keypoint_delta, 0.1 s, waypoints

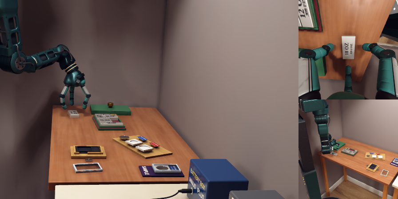R -313 482 1975, 1 100 0, -98 1 20, 84, tips 0 -51 152, 44 25 152, -43 25 152. Base. Camera 1393, 2 21 98, 100 -7 0

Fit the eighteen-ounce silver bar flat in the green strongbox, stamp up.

R500502500495501501504500500t500500500i501500500m500500500 B500500500
